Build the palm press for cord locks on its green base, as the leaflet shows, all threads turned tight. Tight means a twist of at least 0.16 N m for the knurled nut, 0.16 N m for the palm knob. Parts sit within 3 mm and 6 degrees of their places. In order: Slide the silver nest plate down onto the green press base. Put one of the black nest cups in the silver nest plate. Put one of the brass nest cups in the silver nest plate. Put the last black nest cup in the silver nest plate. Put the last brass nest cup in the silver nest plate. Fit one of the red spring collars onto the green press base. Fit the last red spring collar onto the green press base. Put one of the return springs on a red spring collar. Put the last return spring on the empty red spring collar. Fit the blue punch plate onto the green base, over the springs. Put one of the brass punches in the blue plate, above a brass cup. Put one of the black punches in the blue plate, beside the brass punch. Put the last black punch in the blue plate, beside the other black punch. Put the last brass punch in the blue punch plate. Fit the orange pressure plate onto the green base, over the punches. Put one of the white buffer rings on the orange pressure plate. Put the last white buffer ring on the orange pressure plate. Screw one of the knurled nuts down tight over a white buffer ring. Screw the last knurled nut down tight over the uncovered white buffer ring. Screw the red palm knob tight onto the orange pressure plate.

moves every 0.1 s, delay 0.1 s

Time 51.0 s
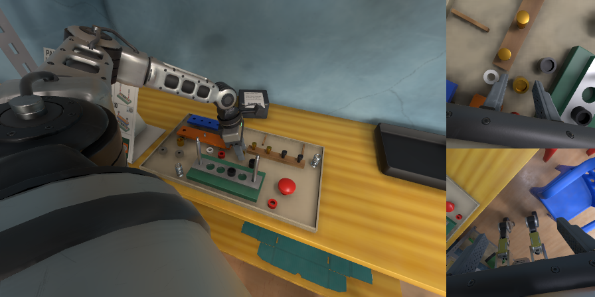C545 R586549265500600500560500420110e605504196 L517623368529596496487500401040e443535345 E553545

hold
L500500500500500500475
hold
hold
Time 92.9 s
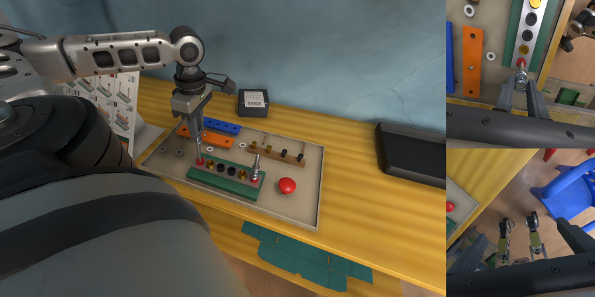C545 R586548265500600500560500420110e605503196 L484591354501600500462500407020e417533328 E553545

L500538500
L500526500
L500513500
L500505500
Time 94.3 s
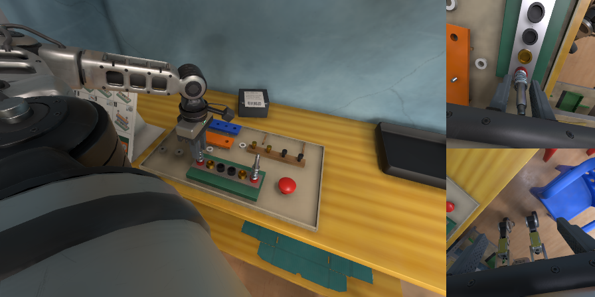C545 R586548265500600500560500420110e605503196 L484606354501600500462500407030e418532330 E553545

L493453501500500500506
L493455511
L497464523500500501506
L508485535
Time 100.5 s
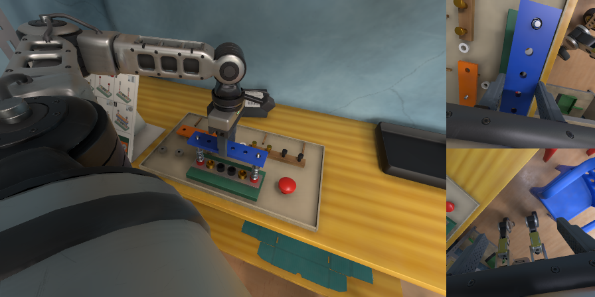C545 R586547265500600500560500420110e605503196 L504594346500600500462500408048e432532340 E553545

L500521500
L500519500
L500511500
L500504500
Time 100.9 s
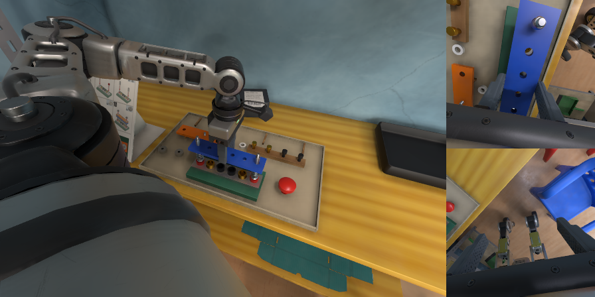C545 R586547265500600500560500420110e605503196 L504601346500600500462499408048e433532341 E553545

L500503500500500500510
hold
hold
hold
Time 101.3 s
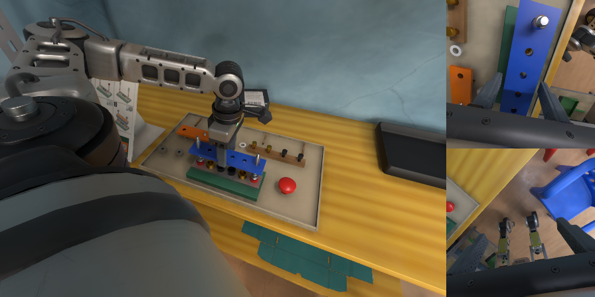C545 R586547265500600500560500420110e605503196 L504603346500600499462500408058e433533341 E553545

L500498500
L500488500
L502479502500500500493
L512482512
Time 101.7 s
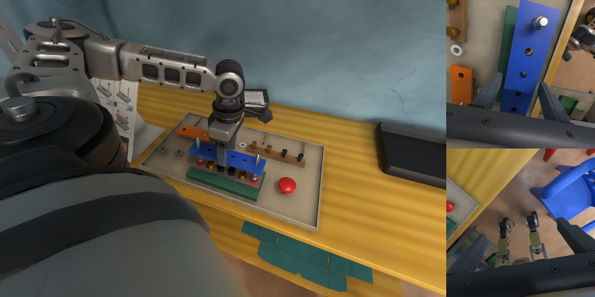C545 R586547265500600500560500420110e605503196 L504601346500600500462500408058e433532341 E553545

Re500500500 L524491522500500500494e524495512
L533502527e535494516
L538510528500500500493
L540515526
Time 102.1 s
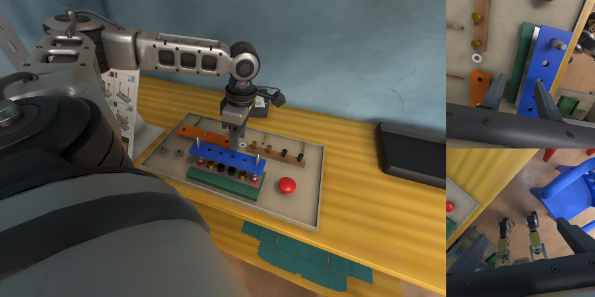C545 R586547265500600500560500420110e605503196 L513596354500600500462500408044e442531345 E553545

L541517525501500499493
L539521523
L536524520
L527525514e535508502
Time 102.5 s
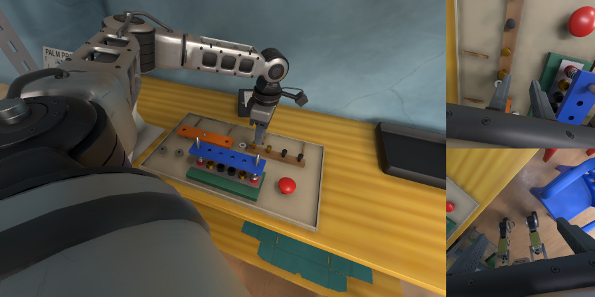C545 R586548265500600500560500420110e605503196 L530604365500600500462500408030e462533350 E553545

L516523508
L506514503
L501505501500500500500
L500501500
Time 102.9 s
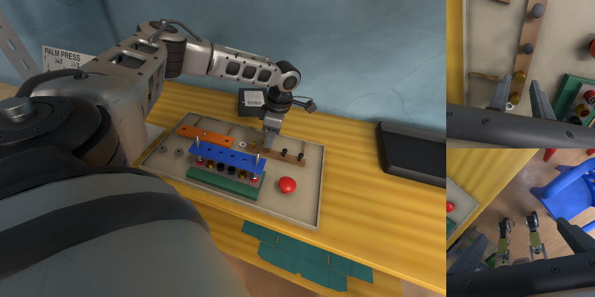C545 R586547265500600500560500420110e605503196 L538612369500600500462500408030e472535350 E553545

hold
hold
hold
L500507500
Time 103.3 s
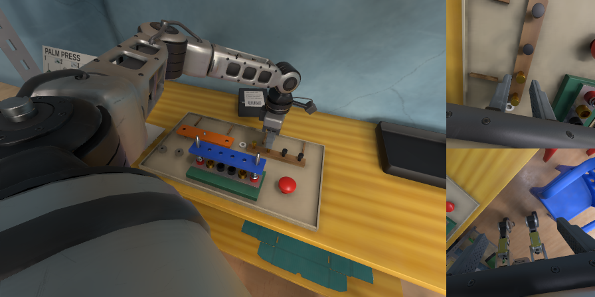C545 R586547265500600500560500420110e605503196 L538612369500600500462500408030e473535350 E553545

L501514500
L501512500
L500505500
hold
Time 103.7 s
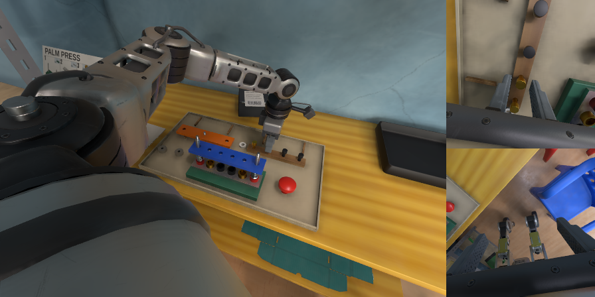C545 R586547265500600500560500420110e605503196 L539617369500600500462500408030e474537350 E553545

L500500500500499500478
hold
L500501500500500500500
hold
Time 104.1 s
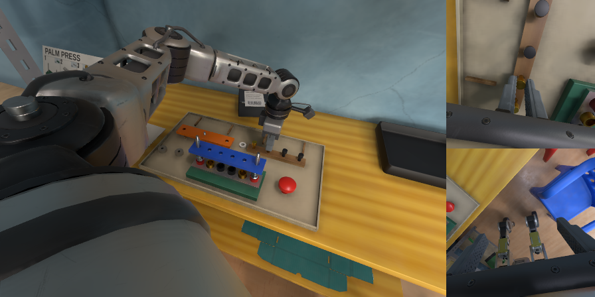C545 R586547265500600500560500420110e605503196 L539617370500600500462500407015e474537350 E553545

hold
L500501500500500500493
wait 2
L499485500
L498469498
L491459491
L481458482
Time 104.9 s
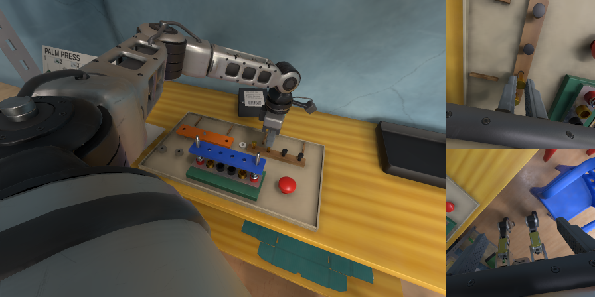C545 R586547265500600500560500420110e605503196 L538610369500600500462500407015e471535350 E553545

L474463473e465485497
L470471466e463489495
L467478461e463495493
L468483460e464497491
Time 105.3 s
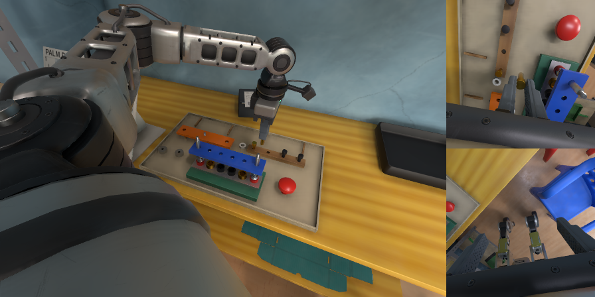C545 R586548265500600500560500420110e605503196 L528595358500600501462501407015e457530349 E553545

L473490464
L480497471
L489500484
L496500494
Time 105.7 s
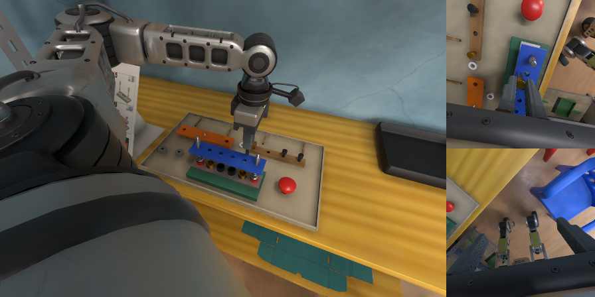C545 R586547265500600500560500420110e605503196 L516590343500600501462501407015e444529346 E553545

L500500499
hold
hold
hold
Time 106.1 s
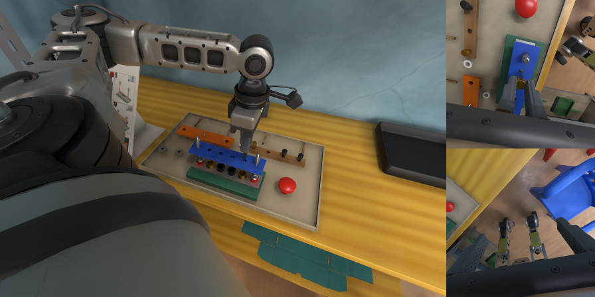C545 R586547265500600500560500420110e605503196 L515590341500600500462500407015e443529345 E553545

L500505500
L500510501500501500500
L501511501
L501508500
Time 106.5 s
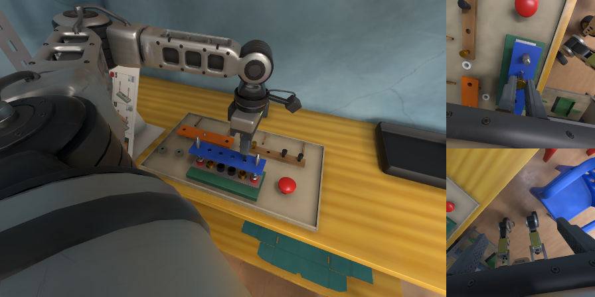C545 R586547265500600500560500420110e605503196 L515592342500600500461500408015e444530346 E553545

hold
hold
hold
L500509500
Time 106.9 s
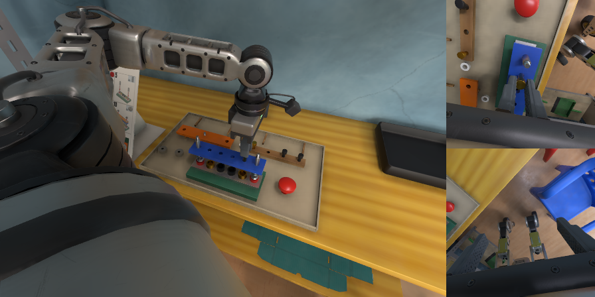C545 R586547265500600500560500420110e605503196 L515594342500600500461500408015e444530346 E553545

L500516500
L500515501
L500510501
L500505501
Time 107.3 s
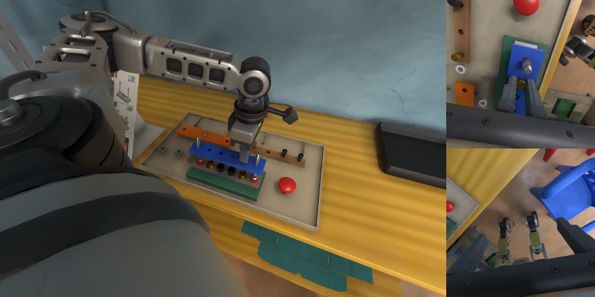C545 R586547265500600500560500420110e605503196 L515599342500600500461500408015e445531346 E553545

L500503501500500500510
hold
hold
hold
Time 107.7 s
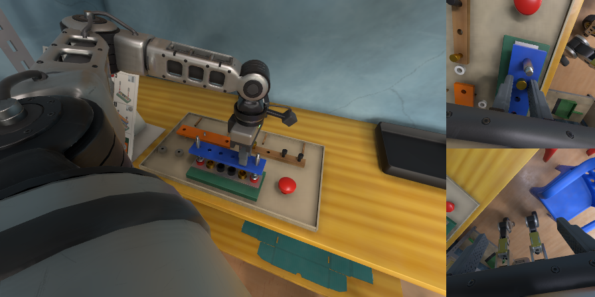C545 R586547265500600500560500420110e605503196 L515601342500600500461500408025e445531346 E553545

L500498500
L500488501
L501477504
L509475516
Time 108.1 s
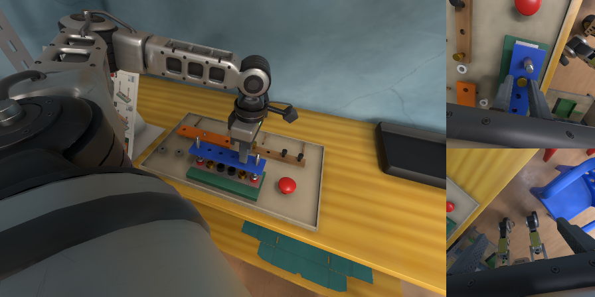C545 R586547265500600500560500420110e605503196 L515597342500600500461500408025e444531346 E553545

L521479528500499500503
L534488530e534491509
L543498527
L547506521
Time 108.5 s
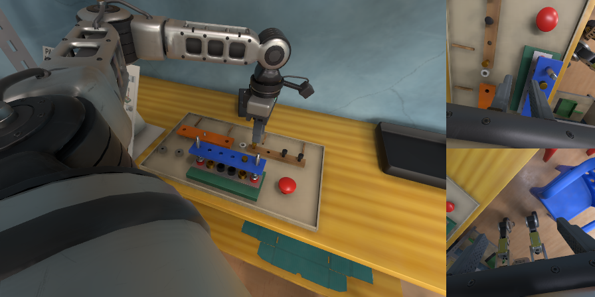C545 R586547265500600500560500420110e605503196 L527590353500600499462499408028e452528348 E553545

L548512516
L548518512
L546524508501500500503
L541532504
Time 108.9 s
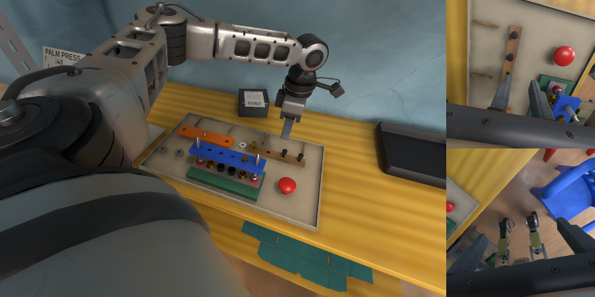C545 R586547265500600500560500420110e605503196 L547596360499600499462499408028e474529350 E553545

L535537501
L524535498e529516492
L514529497500500499500e517511494
L506517498
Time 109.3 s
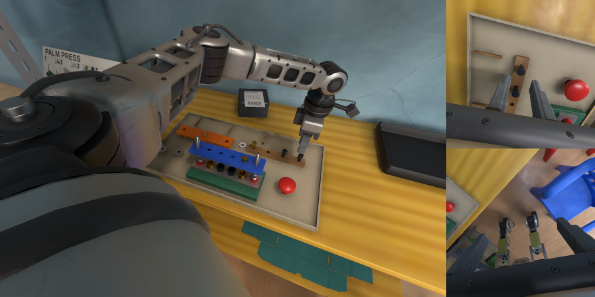C545 R586547265500600500560500420110e605503196 L561610360499600500462499408031e492536347 E553545

hold
L500501500
hold
L500502500
L500508500
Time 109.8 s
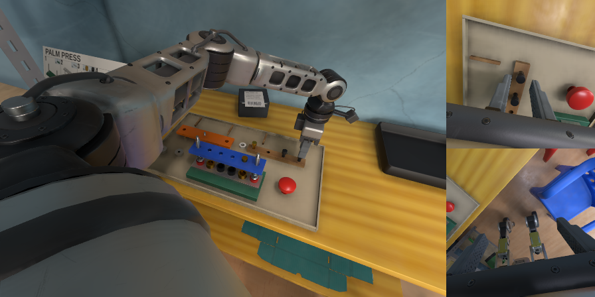C545 R586547265500600500560500420110e605503196 L562613360500600500462500408031e494538346 E553545

L500513500
L500511500
L500505501
hold
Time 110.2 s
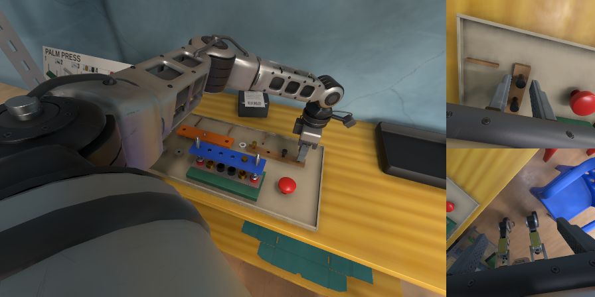C545 R586547265500600500560500420110e605503196 L562617360500600500462500408031e494540346 E553545

L500500500
L500500499500500500477
hold
hold
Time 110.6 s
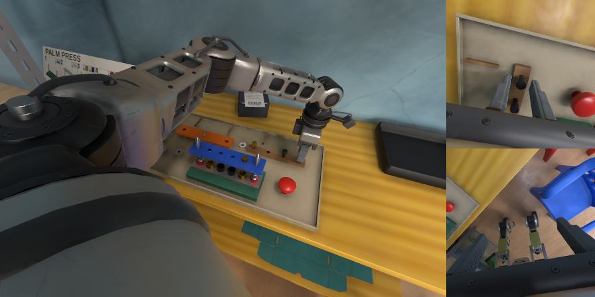C545 R586547265500600500560500420110e605503196 L562617360500600500462500408017e495540346 E553545

hold
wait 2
L499489501
L496477500
L481472499
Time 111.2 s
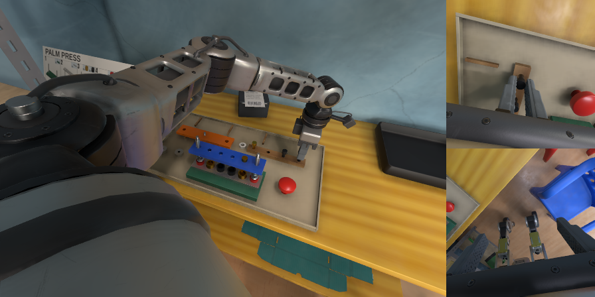C545 R586547265500600500560500420110e605503196 L561615360500600500462500408015e494539346 E553545

L466472497
L457475495
L455478492e452486506
L455479489e453488503
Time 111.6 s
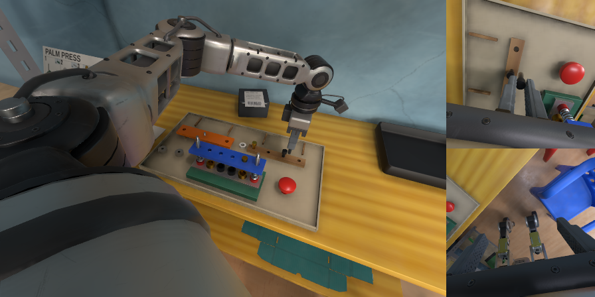C545 R586547265500600500560500420110e605503196 L549603359500600500462500408015e479533350 E553545

L455480488e454492498
L455481487e455495495
L455482485e455498492
L455484483e454499488
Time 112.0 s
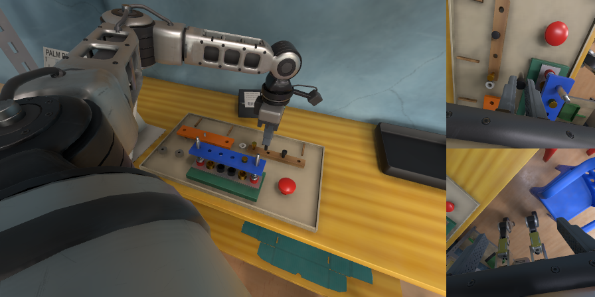C545 R586548265500600500560500420110e605503196 L529595354500600500462500408015e458530349 E553545

L456487483
L464494484
L474501487
L486503493
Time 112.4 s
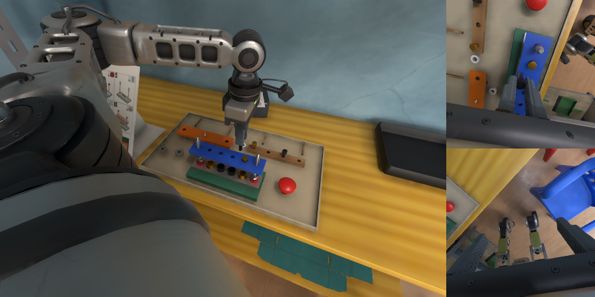C545 R586548265500600500560500420110e605503196 L511589347501600500462500408015e439530344 E553545

hold
hold
hold
L500506500
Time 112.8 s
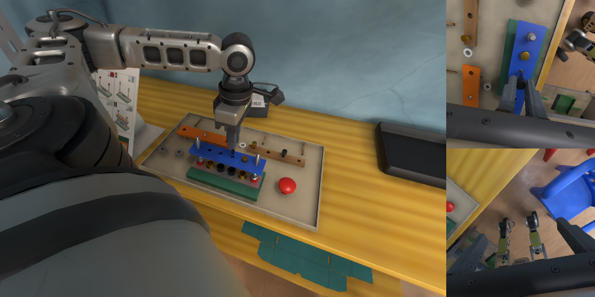C545 R586548265500600500560500420110e605503196 L507590345500600500462500408015e435530342 E553545

L499511500
L499510500
L500507501
L500504500
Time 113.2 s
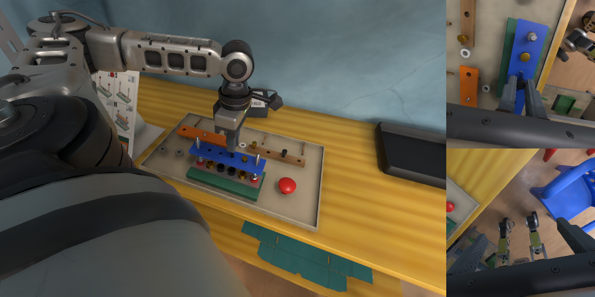C545 R586548265500600500560500420110e605503196 L507593345500600499462499408015e435531342 E553545

L500501500
hold
hold
L500508500
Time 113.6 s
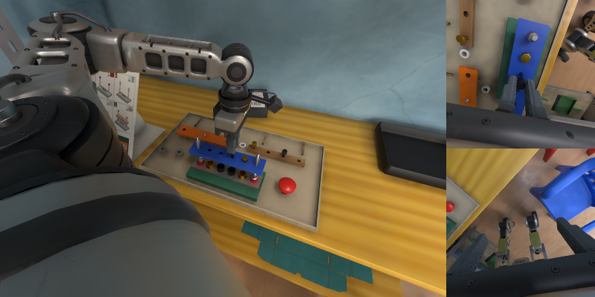C545 R586548265500600500560500420110e605503196 L507594345500600500462500408015e436531342 E553545

L500516500
L500516500
L500511500
L500506500
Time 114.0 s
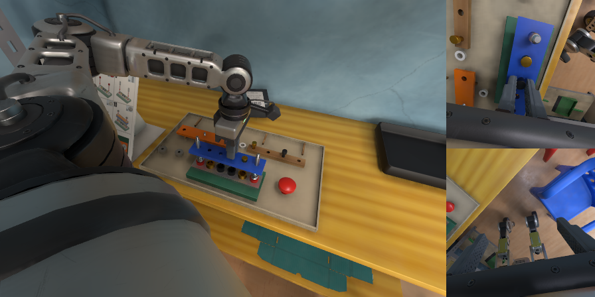C545 R586548265500600500560500420110e605503196 L507600345500600499462499408015e436532342 E553545

L500502500500500500510
L500501500
hold
hold
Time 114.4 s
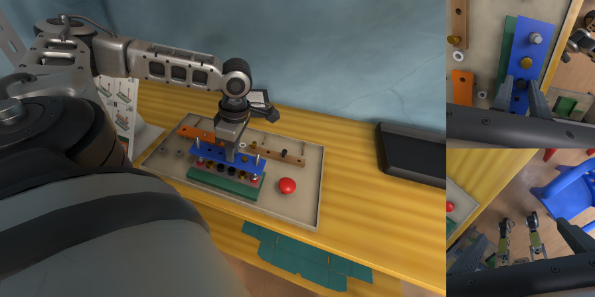C545 R586548265500600500560500420110e605503196 L507601345500600499462499408025e436532342 E553545

L500498500
L500487501
L504479503
L518486513
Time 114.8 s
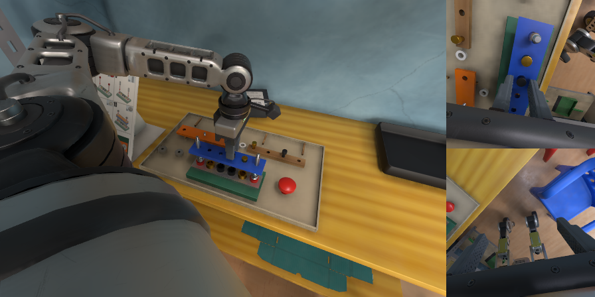C545 R586548265500600500560500420110e605503196 L507597345500600500462500408025e436532342 E553545

L533500523500500500503
Re500500499 L541510525e544496516
L544514524
L545515522501500500500
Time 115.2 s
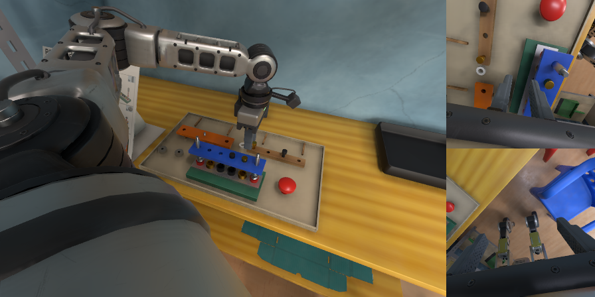C545 R586548265500600500560500420110e605503196 L522598354500600499462499408028e448530347 E553545

L545518519
L545521517
L543523515501500499503
L534523510
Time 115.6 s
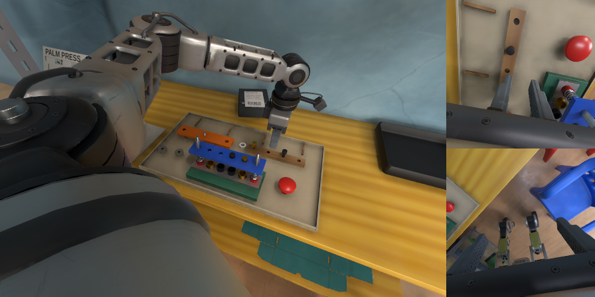C545 R586547265500600500560500420110e605503196 L542606363499600499462499408028e470533350 E553545

L523521505
L511513502
hold
hold
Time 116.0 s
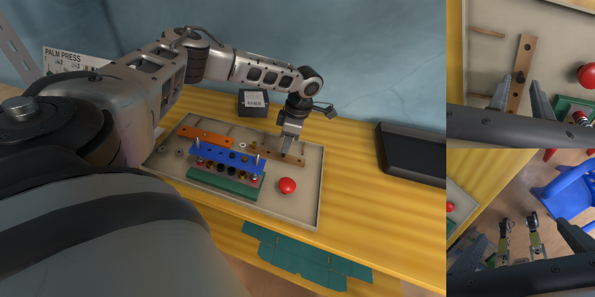C545 R586547265500600500560500420110e605503196 L550613365500600500462500408031e483537349 E553545

hold
hold
hold
L500507501e504500500
L500513501499500500500
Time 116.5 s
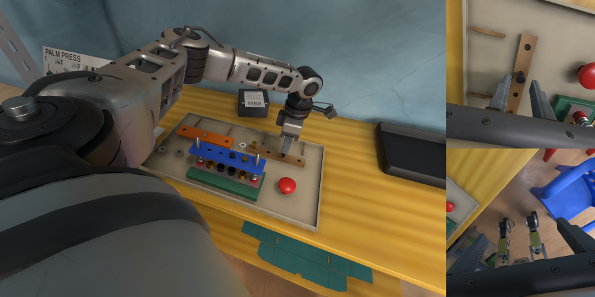C545 R586547265500600500560500420110e605503196 L550613365500600500462500408031e483537349 E553545

L500511500
L500505500
hold
hold
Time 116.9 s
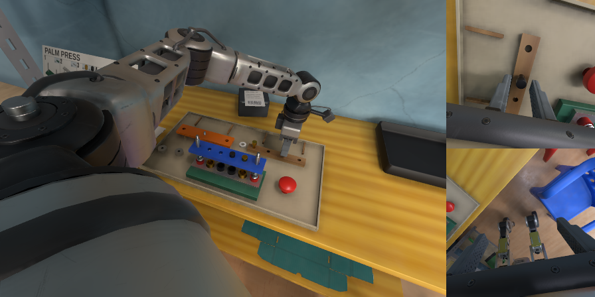C545 R586547265500600500560500420110e605503196 L550616365500600499462500408031e484538349 E553545

L500500500500500500477
hold
hold
L500501500
hold
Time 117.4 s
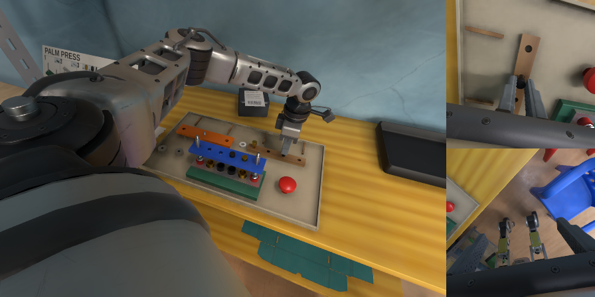C545 R586547265500600500560500420110e605503196 L550616365500600499462500408015e484538349 E553545

hold
L499489500
L497477499
L487468497
L475465493
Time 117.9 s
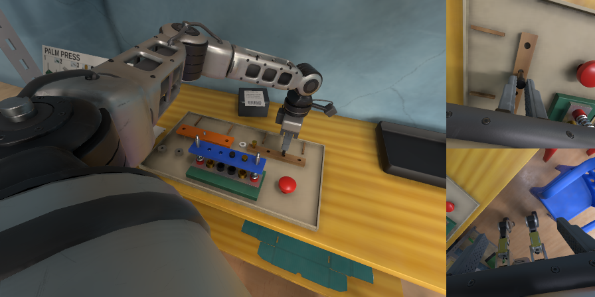C545 R586547265500600500560500420110e605503196 L549610364500600500462500408015e482536349 E553545

L465469491
L460475488e458488500
L458480487e457491497
L456482486e454494493
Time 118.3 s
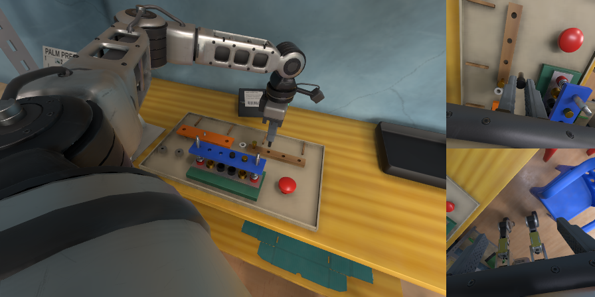C545 R586548265500600500560500420110e605503196 L533598360500600500462500408015e465531350 E553545

L455485485
L455486485
L455488484500500501500
L456491484
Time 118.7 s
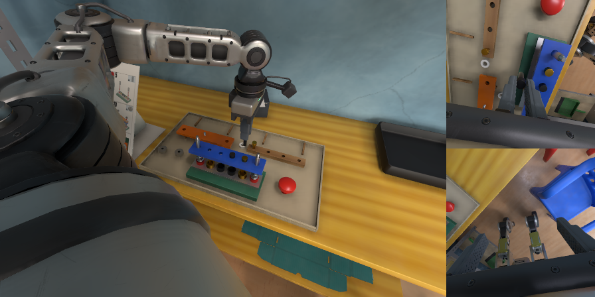C545 R586547265500600500560500420110e605503196 L514591354501600500462500408015e445529346 E553545

L464496486
L475501490
L487502495
L496501498
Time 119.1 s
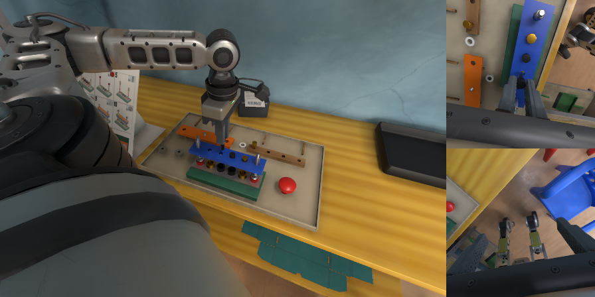C545 R586547265500600500560500420110e605503196 L500589348500600500462500408015e429531338 E553545

hold
hold
L500506501
L500511501
L500510500
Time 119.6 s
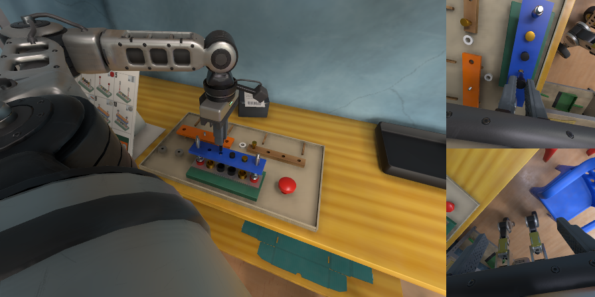C545 R586547265500600500560500420110e605503196 L500590348500600500462500408015e428531338 E553545

L500507500
L500504500
hold
hold
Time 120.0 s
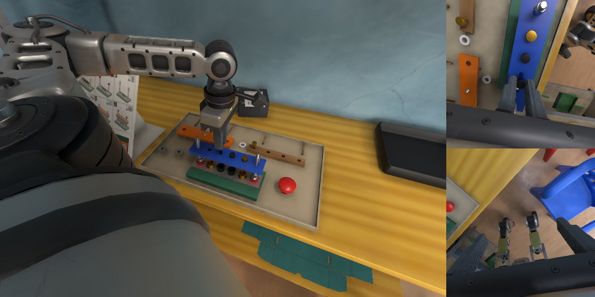C545 R586547265500600500560500420110e605503196 L499594348500600500462500408015e429532338 E553545

L500508500
L500516500
L500516500
L500510500
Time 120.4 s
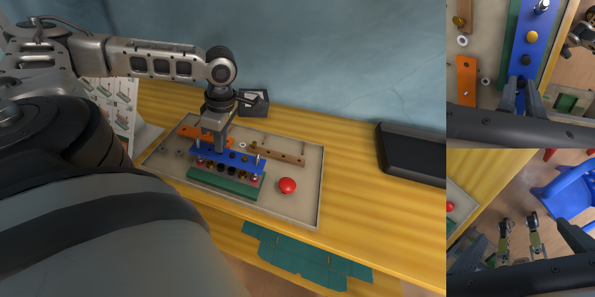C545 R586547265500600500560500420110e605503196 L499597348500600500462500408015e429532338 E553545

L500505500
L500503500500500500510
hold
hold
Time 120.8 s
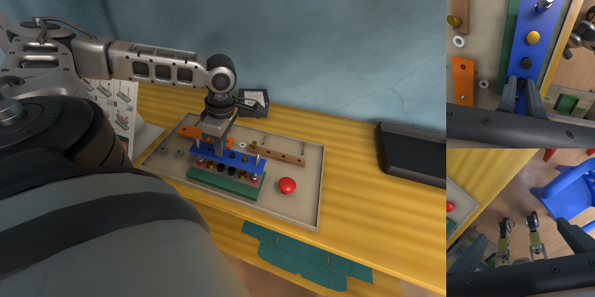C545 R586547265500600500560500420110e605503196 L500600348500600500462500408024e429532338 E553545

hold
L500498500
L500488500
L501479503
